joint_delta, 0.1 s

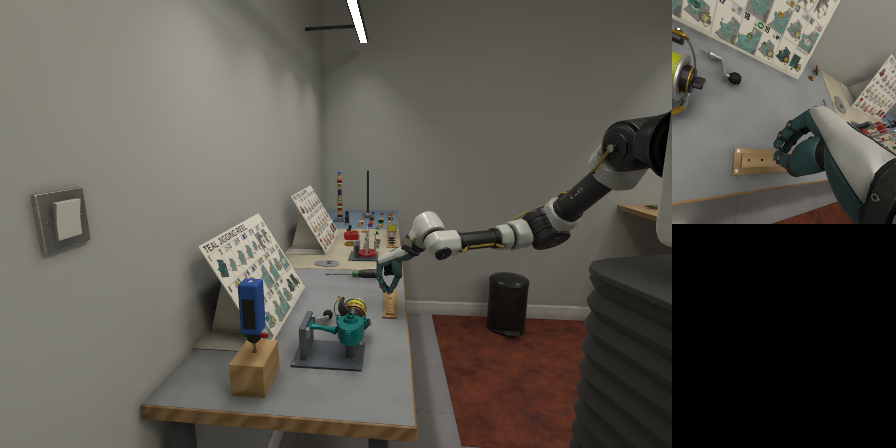R joints -6 48 98 16 -64 55, 421 -540 872, 3 -3 -100, 75 -66 4, 1, tips 16 39 124, 24 55 125, 6 56 125, -10 41 61, -22 40 55. Torso joints 390. Base. Camera 699 507 1300, -12 -97 -21, -99 12 -2

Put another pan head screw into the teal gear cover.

R545482536543472395499t500502500i500500500m500498499r500500500l500500500 B500500500
